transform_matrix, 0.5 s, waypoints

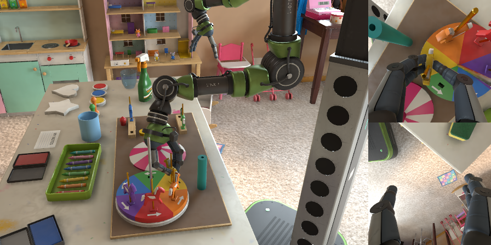R 650 -240 176, 2 0 -100, 100 0 2, 126, tips 0 -75 146, 12 74 147, -12 74 147. L 214 491 91, -36 -6 -93, 16 98 -12, 6, tips 0 12 145, 12 -12 146, -12 -12 146. Base. Camera -336 1076 707, 56 -66 -50, -76 -65 0
right matrix: -0.001 1.000 0.018 0.650 1.000 0.001 -0.002 -0.240 -0.002 0.018 -1.000 0.176; gripper: 0.126; thumb: 0.000 -0.075 0.146; index: 0.012 0.074 0.147; middle: -0.012 0.074 0.147
left matrix: -0.920 0.165 -0.355 0.214 0.197 0.979 -0.055 0.491 0.338 -0.121 -0.933 0.091; gripper: 0.006; thumb: 0.000 0.012 0.145; index: 0.012 -0.012 0.146; middle: -0.012 -0.012 0.146
base: 0.000 0.000 0.000

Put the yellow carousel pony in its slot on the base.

right matrix: -0.001 1.000 0.018 0.650 1.000 0.001 -0.003 -0.240 -0.003 0.018 -1.000 0.176
left matrix: -0.920 0.165 -0.355 0.215 0.197 0.979 -0.055 0.489 0.338 -0.121 -0.933 0.107; gripper: 0.017; thumb: 0.000 0.018 0.145; index: 0.012 -0.017 0.147; middle: -0.012 -0.017 0.147
